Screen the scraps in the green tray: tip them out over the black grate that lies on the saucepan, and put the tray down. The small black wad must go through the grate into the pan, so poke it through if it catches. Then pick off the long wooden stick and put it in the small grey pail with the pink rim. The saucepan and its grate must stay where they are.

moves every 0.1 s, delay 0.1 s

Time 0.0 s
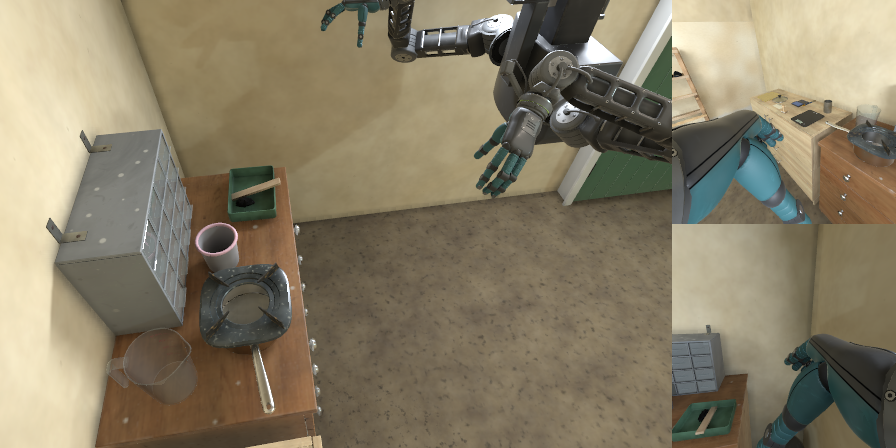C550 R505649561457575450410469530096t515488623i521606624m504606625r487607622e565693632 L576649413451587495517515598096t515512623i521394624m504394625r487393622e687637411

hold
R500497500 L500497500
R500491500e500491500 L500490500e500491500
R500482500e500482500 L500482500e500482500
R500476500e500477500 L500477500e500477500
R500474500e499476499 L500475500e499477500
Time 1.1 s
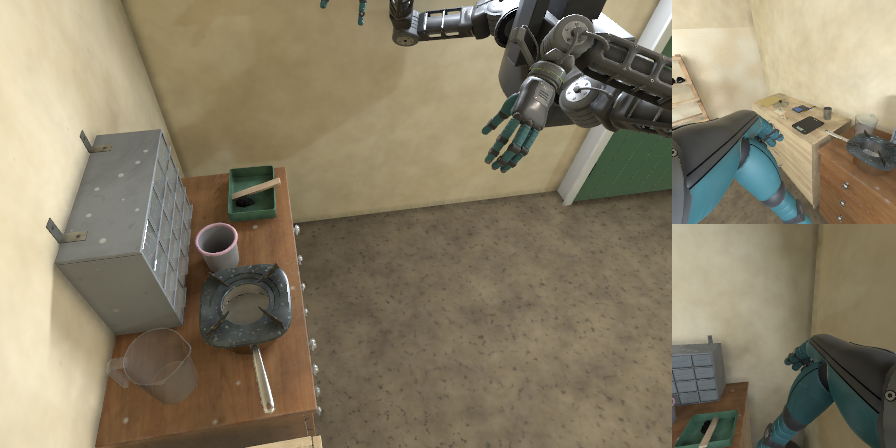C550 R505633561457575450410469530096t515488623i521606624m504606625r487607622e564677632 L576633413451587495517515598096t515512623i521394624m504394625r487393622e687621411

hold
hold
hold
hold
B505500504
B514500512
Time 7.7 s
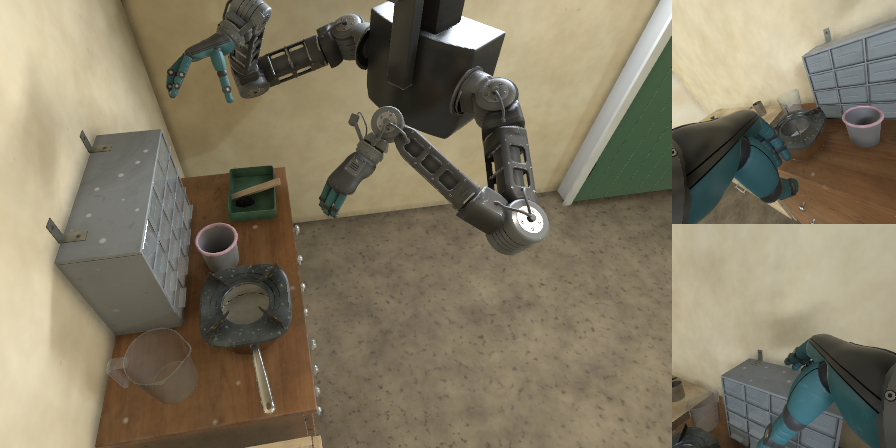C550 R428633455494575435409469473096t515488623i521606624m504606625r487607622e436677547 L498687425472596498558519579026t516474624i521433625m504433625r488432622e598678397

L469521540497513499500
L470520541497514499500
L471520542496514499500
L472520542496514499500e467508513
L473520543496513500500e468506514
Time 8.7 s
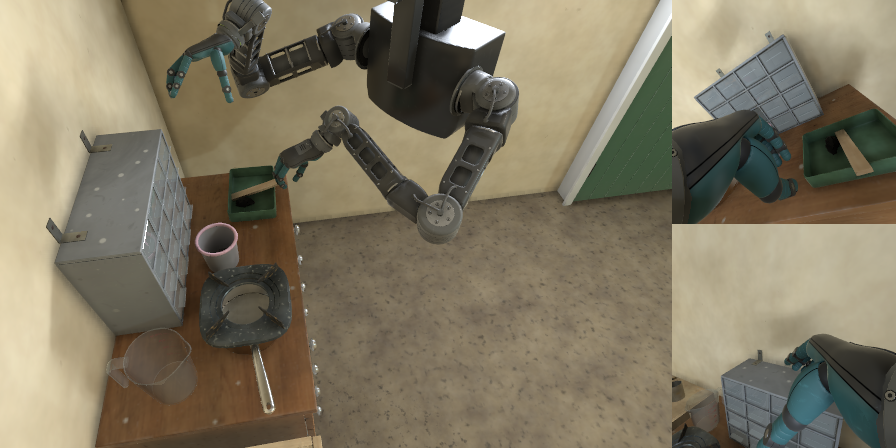C550 R428633455494575435409469473096t515488623i521606624m504606625r487607622e436677547 L468708468474596496588525541026t515474624i521433625m504433625r488432622e561688412

L479520546495513502500
L481520547495513502500e476504524
L483519544496513502500e477501523
L485517539496511502500e481502521
L489513530497508502500
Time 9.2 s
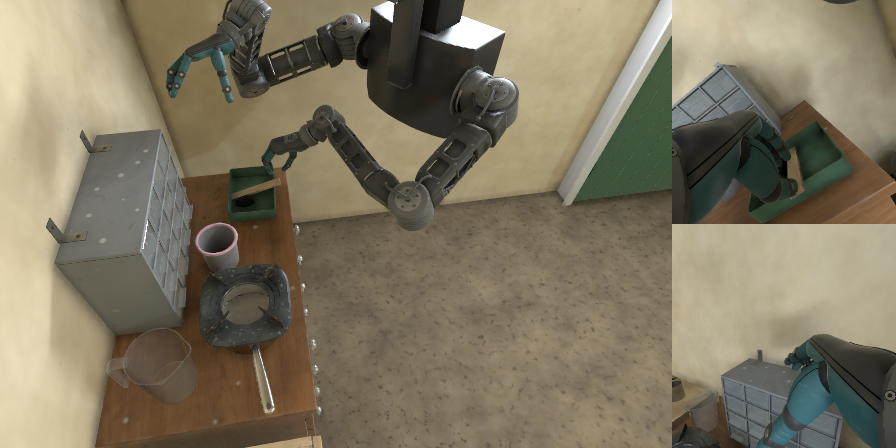C550 R428633455494575435409469473096t515488623i521606624m504606625r487607622e436677547 L456720495470595494594530513026t515474624i521433625m504433625r488432622e547690425

L493508520498506502500
L496504510
L499502504500501500500
hold
hold
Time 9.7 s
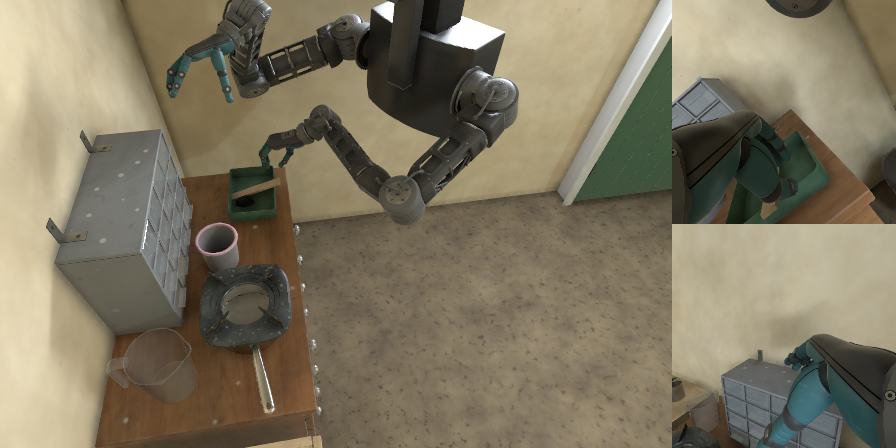C550 R428633455494575435409469473096t515488623i521606624m504606625r487607622e436677547 L453723503468595493595532506026t515474624i521433625m504433625r488432622e542691431

hold
L498506499
L496513499
L494521499500499500500
L494525499e501507505
L495525499e502506504
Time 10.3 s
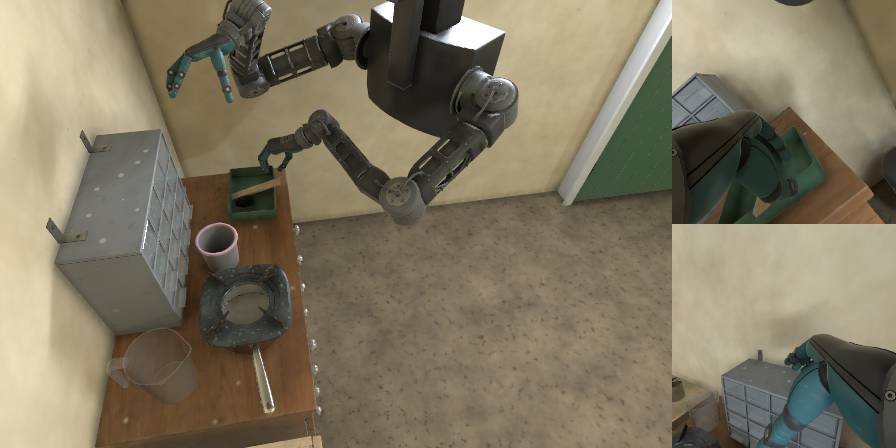C550 R428633455494575435409469473096t515488623i521606624m504606625r487607622e436677547 L452728502468595493595532506026t515474624i521433625m504433625r488432622e543694432

L497521499e502507504
L499515500e502506503
L500509500e501503501
L500503500
hold
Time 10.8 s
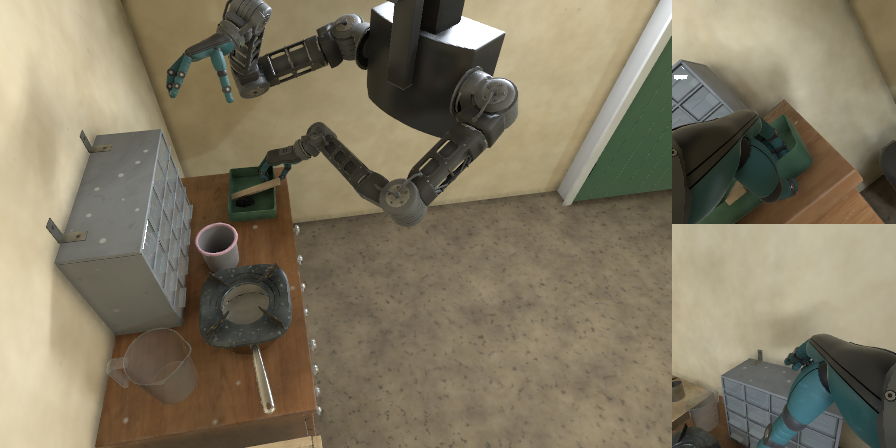C550 R428633455494575435409469473096t515488623i521606624m504606625r487607622e436677547 L450738502468595493594532507026t515474624i521433625m504433625r488432622e544696433

Lt501501500
hold
Lt501496501i500505500m500505500r500505500
hold
Lt500496500i500506500m500506500r500505500
Lt500495500i500506500m500506500r500505500
Lt500495500i500505500m500506500r500505500
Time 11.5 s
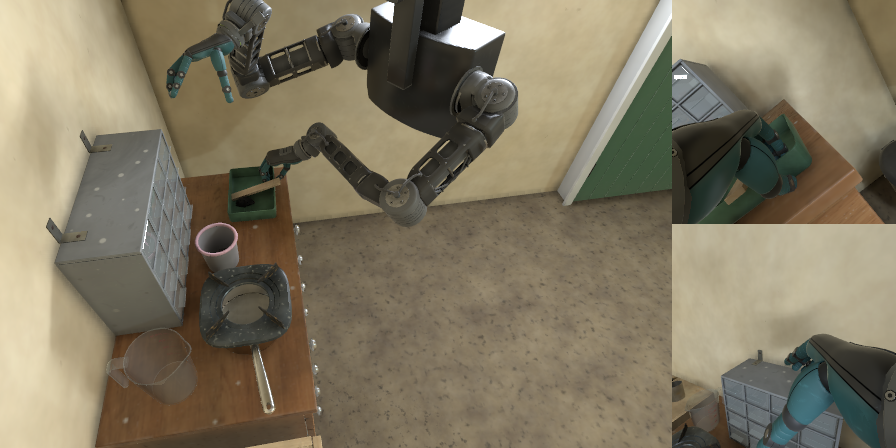C550 R428633455494575435409469473096t515488623i521606624m504606625r487607622e436677547 L450738502468595493595532506015t515469625i521439626m504439626r488437622e544696433

Li500506500m500506500r500506500
Lt500495500i500506500m500506500r500506500
Lt500494500i500506500m500506500r500506500
Lt500494500i500505500r500506500
Lt501491497i500506498m500503498r500508500
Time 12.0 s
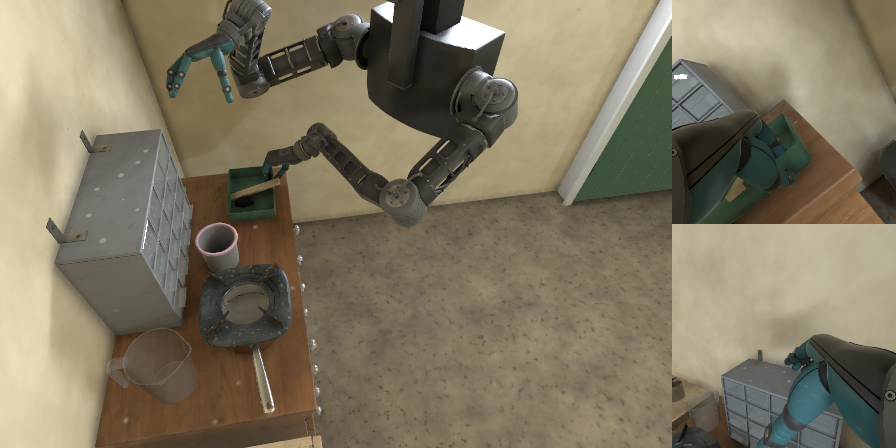C550 R428633455494575435409469473096t515488623i521606624m504606625r487607622e436677547 L450738502468595493594532507001t515463625i521446626m504448626r487446622e544696433

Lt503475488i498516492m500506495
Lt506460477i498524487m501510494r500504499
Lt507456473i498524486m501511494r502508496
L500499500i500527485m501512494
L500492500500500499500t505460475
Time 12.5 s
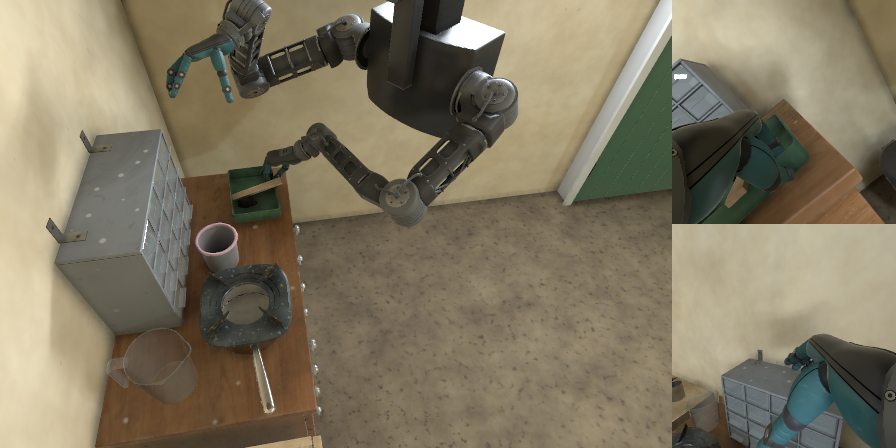C550 R428633455494575435409469473096t515488623i521606624m504606625r487607622e436677547 L450738502469595493595532507000t516460624i521448626m504449624r487452622e544696433

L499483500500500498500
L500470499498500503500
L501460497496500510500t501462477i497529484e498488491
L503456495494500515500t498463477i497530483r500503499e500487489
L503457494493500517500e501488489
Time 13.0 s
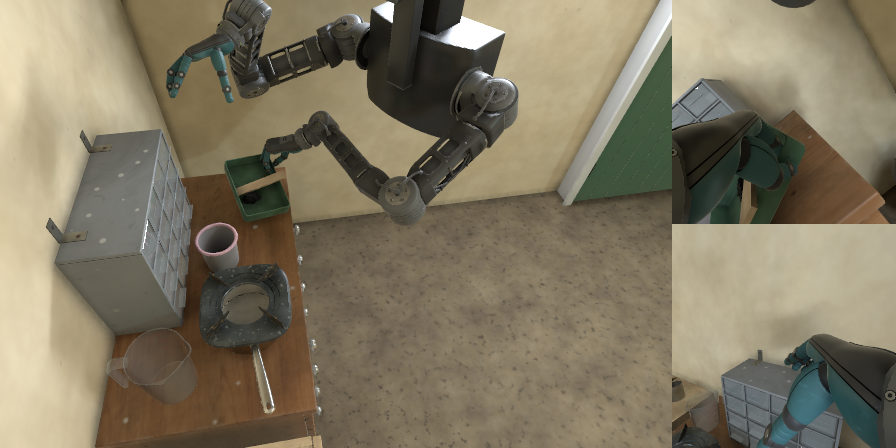C550 R428633455494575435409469473096t515488623i521606624m504606625r487607622e436677547 L450724501461591489592540505000t523456622i521446626m504452624r489457620e543693431

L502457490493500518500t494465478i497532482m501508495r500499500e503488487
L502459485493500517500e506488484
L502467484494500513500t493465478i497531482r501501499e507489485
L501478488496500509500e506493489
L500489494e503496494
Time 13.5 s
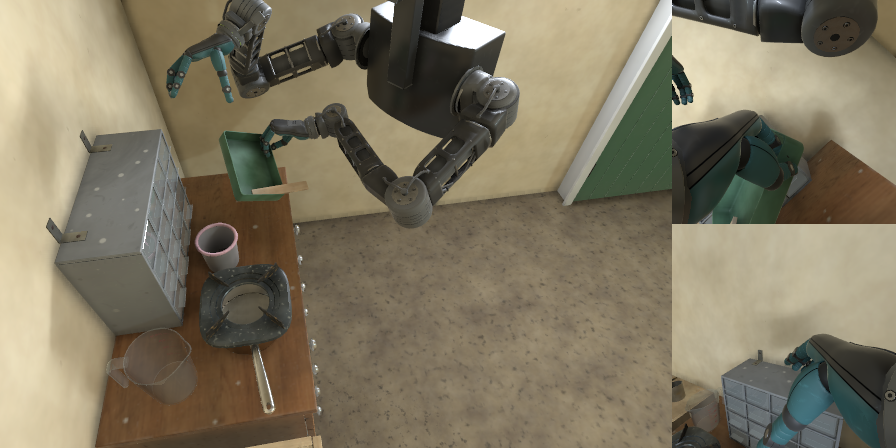C550 R428633455494575435409469473096t515488623i521606624m504606625r487607622e436677547 L451703494437575480577564499000t523456622i521446626m504452624r489457619e545686424

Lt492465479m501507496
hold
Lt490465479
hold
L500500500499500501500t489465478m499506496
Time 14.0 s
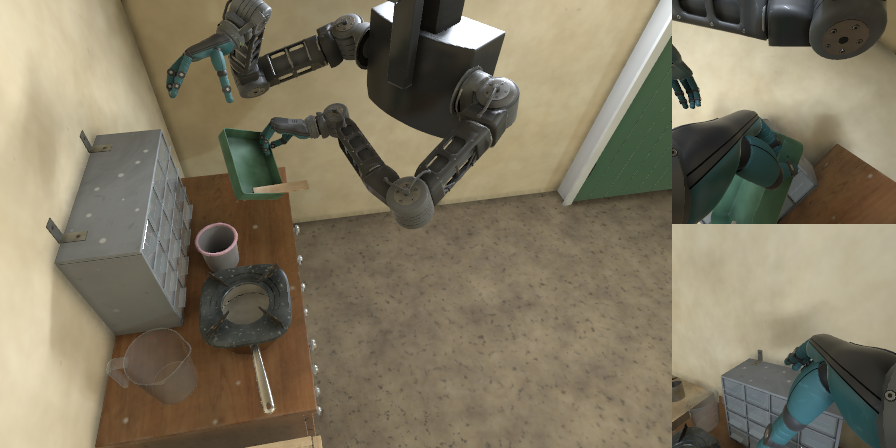C550 R428633455494575435409469473096t515488623i521606624m504606625r487607622e436677547 L451701493436574479576566498000t523456623i521446626m506452624r489458619e546685423

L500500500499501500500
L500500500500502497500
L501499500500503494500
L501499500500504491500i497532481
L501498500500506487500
